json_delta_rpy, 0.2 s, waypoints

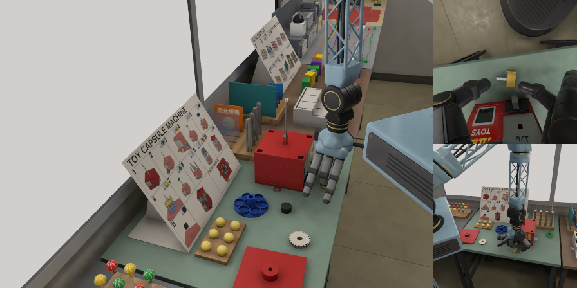R 498 61 35, 0 2 -100, -60 80 1, 53, tips 0 -40 164, 30 121 160, 0 36 163, -30 124 157. Camera -342 672 785, 82 -24 -52, -32 -94 -7

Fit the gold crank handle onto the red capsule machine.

{"arm": {"position": {"x": 0.2, "y": -0.6, "z": -6.2}, "rotation": {"roll": 0.3, "pitch": -0.1, "yaw": 0.1}, "grip": 0.33, "thumb": {"thumb_x": 0.0, "thumb_y": 1.0, "thumb_z": -2.4}, "index": {"index_x": 0.0, "index_y": 3.6, "index_z": -3.1}, "middle": {"middle_x": 0.0, "middle_y": -0.8, "middle_z": 0.4}, "ring": {"ring_x": 0.0, "ring_y": 1.0, "ring_z": 0.0}}}
